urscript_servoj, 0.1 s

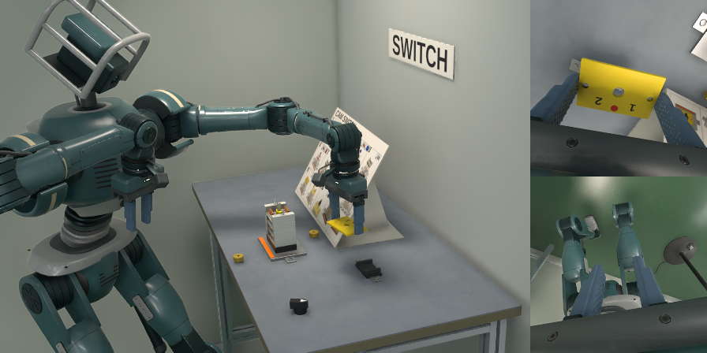R joints 111 41 -89 128 -59 92 -92, 276 -120 1022, -17 -1 -99, 0 -100 1, 33. L joints 89 38 -85 71 87 -93 95, 571 256 927, 1 0 -100, -88 47 0, 88. Torso joints 347. Base. Camera 1269 -998 1586, -56 75 -35, 82 57 -7
servoj([1.9359, 0.7160, -1.5531, 2.2359, -1.0236, 1.6139, -1.6072]) # right
rq_move(178) # right
servoj([1.5486, 0.6550, -1.4894, 1.2368, 1.5243, -1.6250, 1.6619]) # left
rq_move(52) # left
set_torso([0.347])
set_base([0.000, 0.000, 0.0000])

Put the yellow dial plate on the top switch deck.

servoj([1.9369, 0.7153, -1.5527, 2.2356, -1.0231, 1.6146, -1.6066]) # right
servoj([1.5971, 0.8194, -1.4719, 1.5264, 1.5832, -1.6908, 1.7299]) # left
rq_move(75) # left
set_base([0.000, 0.000, 0.0001])
